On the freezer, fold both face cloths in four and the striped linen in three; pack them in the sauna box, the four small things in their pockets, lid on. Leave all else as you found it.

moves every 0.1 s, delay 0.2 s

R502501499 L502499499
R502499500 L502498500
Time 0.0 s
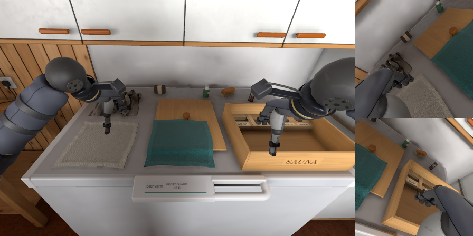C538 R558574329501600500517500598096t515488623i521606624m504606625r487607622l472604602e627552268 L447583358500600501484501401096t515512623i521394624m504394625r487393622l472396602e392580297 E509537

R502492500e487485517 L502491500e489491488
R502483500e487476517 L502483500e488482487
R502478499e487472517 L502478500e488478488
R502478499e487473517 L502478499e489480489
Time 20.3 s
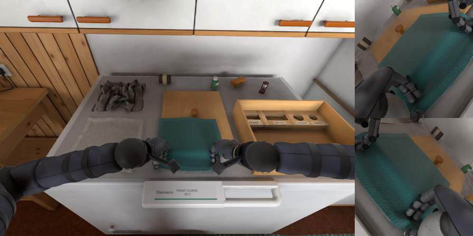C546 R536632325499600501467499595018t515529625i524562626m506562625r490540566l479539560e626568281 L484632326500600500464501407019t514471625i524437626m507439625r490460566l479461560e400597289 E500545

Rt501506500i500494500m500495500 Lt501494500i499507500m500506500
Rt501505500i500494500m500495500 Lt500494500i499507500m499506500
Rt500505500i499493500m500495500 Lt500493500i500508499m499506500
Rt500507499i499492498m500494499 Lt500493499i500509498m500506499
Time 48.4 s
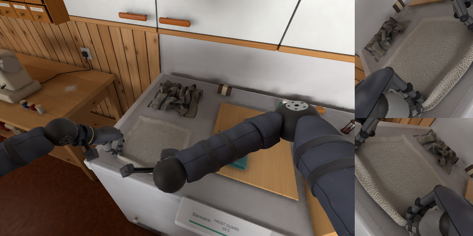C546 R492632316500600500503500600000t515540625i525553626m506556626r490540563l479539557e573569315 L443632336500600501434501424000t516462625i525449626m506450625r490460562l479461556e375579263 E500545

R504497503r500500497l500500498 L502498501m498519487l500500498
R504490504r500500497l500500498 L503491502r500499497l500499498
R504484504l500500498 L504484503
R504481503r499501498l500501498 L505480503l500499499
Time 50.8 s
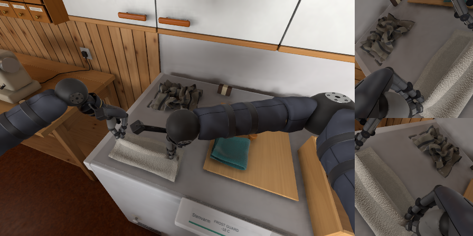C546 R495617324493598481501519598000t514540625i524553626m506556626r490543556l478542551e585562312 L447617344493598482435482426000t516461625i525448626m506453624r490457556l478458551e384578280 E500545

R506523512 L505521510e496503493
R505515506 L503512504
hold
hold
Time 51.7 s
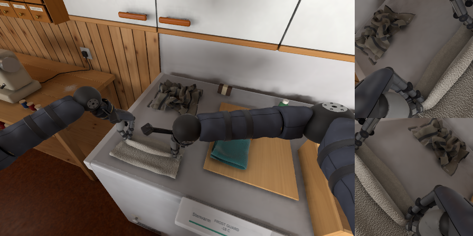C546 R498628332493598481501519598000t514540625i524553626m506556626r490543556l478542551e588568311 L450628352493598482435482426000t516461625i525448626m506453624r490457556l478458551e390582285 E500545

Rt501467500i500523500m500526501r500499505l501498507 Lt499533500i499472499m502468502r500501505l501501507
Rt500473500i499520499m500519500 Li498479498m501480500
Rt500490499i499508499m500508499r500500502 Lt500510500i498492499m500493500r500500502
Rm500501500 Lt500502500
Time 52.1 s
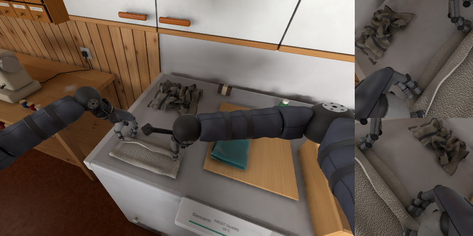C546 R498628332493598481502519598030t515527625i524572626m506571625r490541562l479539556e588568311 L449628352493598482435482426030t515473625i526429627m506428626r490459562l478460556e390582285 E500545

Rr500500502 Lt500499500r500500502
Rr500500502 Li500501500m500501500
Rt500501500 L502502500r500501501
R502502500505500499500 L502503500504500498500r500501501
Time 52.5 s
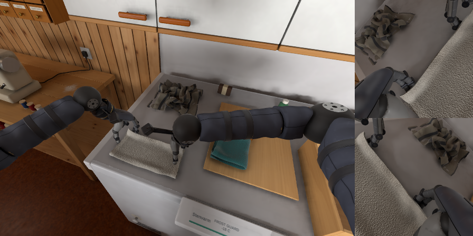C546 R498628332493598481502519598059t515510624i523584625m506584625r490540564l479539559e588568311 L449628351493598482435482426060t515490624i523416625m506416625r490459564l479461559e390582285 E500545

R501504500510500497500 L502504499510500496500
R502504502513500495500 L502504501513500496500
R503504506512500495500 L504504505512500496500
R508504518507500497500 L508503517507500497500
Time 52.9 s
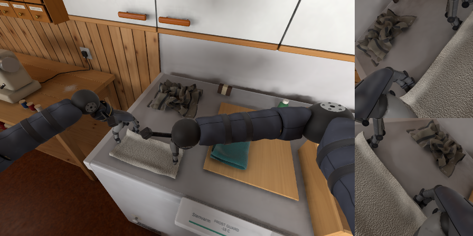C546 R498629332494599486502514599058t515510624i523584625m506583625r490540566l479539559e587568311 L450629352495599486435487425058t515490624i523417625m506417625r490460566l479460559e387583281 E500545

R513501529 L513501527
R515489531e488488505 L515489530
R513477525500499500500e487482506 L513477526
R507475513501494500500e487482506 L505474520500499500500
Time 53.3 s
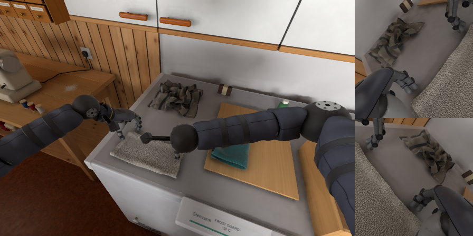C546 R501630338500600500502500600058t515510624i523584625m506583625r490540566l479539559e588567312 L452630358500600501435501424058t515490624i523417625m506417625r490460566l479460559e390586283 E500545

R502481503501489500500e486484506 L497481516500497500500
R499490497500485500500e488492505 L492491515500495500500
R498498493500483500500e487495505 L491499515500495500500
R498502492500482500500 L491502514500495500500
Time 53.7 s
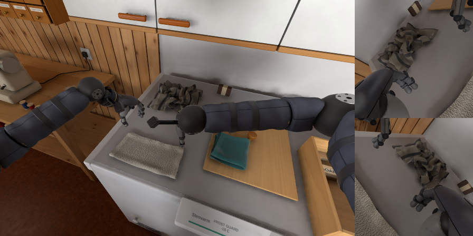C546 R503620346500600500493500600058t515510624i523584625m506583625r490540566l479539559e591560311 L454620369500600501436500423058t515490624i523417625m506417625r490460566l479460559e394583290 E500545

R498503491500482500500 L491502513500495500500
R498502490499482500500 L491501512500495500500
R498502491499482501500 L490501513500494501500
R497502492500483501500 L490502514500494501500
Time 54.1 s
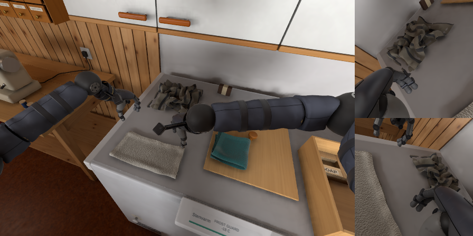C546 R502619342501600500467500594058t515510624i523584625m506583625r490540566l479539559e596559309 L449619375500600500442500418058t515490624i523417625m506417625r490460566l479460559e396582291 E500545

R498503491500483500500 L490503513500495500500
R498502491500482500500 L490502513500495500500
R497501491500482500500e483493509 L490501513500495500500
R497501491500482500500e481492510 L491501513500495500500
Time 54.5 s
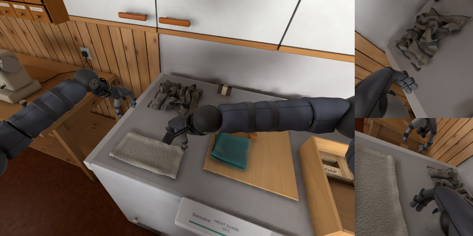C546 R500619338501600500443500582058t515510624i523584625m506583625r490540566l479539559e600559307 L444620381500600500450500414058t515490624i523417625m506417625r490460566l479460559e397581293 E500545

R498502492500483500500e481494510 L490501513500495500500
R498503492499483500500e479494511 L490502513500495500500
R497502491499482501500e479494511 L490502513500494501500
R497502491500482501500e478494512 L490502513500494501500
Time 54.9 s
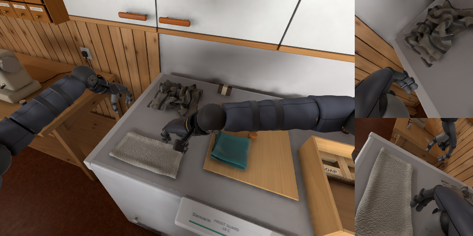C546 R498619334501600501425500566058t515510624i523584625m506583625r490540566l479539559e602557306 L439619387500600500456500410058t515490624i523417625m506417625r490460566l479460559e399580295 E500545

R498502491500484500500 L490501514500495500500
R498502491500488500500 L489502514500497500500
R498501492500493500500 L490502513
R499502495 L495501508
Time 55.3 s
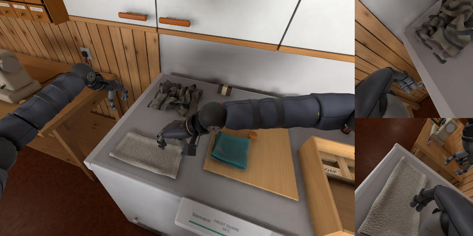C546 R496620330500600500409500541058t515510624i523584625m506583625r490540566l479539559e602555306 L433620394500600500464500407058t515490624i523417625m506417625r490460566l479460559e402579298 E500545

hold
R502501500
hold
hold
